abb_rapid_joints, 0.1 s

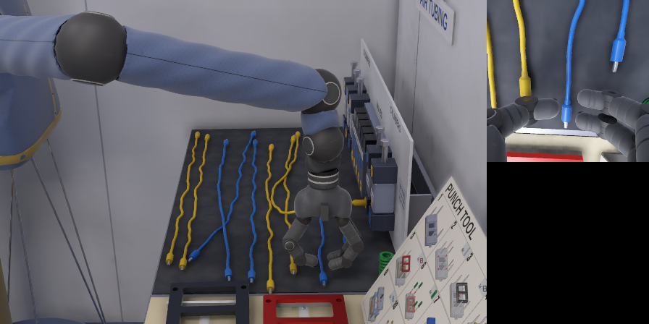R joints 105 47 -123 81 -71 11 122, 857 -498 25, 1 -4 -100, 100 2 1, 20, tips 0 -22 159, 15 21 160, -15 20 160. Torso joints 648. Base. Camera 773 -1792 821, -5 91 -40, 100 4 -3
MoveAbsJ [105.5,46.9,-123.5,80.9,-70.7,11.3,122.2], vmax, fine, tool0;
g_MoveTo 19.6;
Set_thumb [0.0,-21.6,159.1];
Set_index [15.2,20.5,160.1];
Set_middle [-15.2,20.5,160.1];
Set_torso [648.1];
Set_base [0.0,0.0,0.0];

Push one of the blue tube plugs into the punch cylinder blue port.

MoveAbsJ [104.3,46.7,-123.3,80.4,-69.9,10.8,122.0], vmax, fine, tool0;
g_MoveTo 19.4;
Set_thumb [0.0,-21.9,159.5];
Set_index [15.2,20.9,160.0];
Set_middle [-15.2,21.0,160.3];
Set_base [0.1,0.0,0.0];
